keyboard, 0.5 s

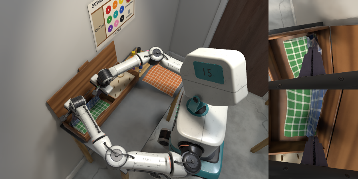R -218 1005 680, -31 93 20, -78 -37 51, 2. L -329 1007 515, -30 93 20, -78 -36 52, 2. Base. Camera 1107, 1 81 58, 100 -1 0

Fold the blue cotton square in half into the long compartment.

R> d17 f21 s12 k2 l3 z2 L> d17 f21 s12 k2 l3 z2
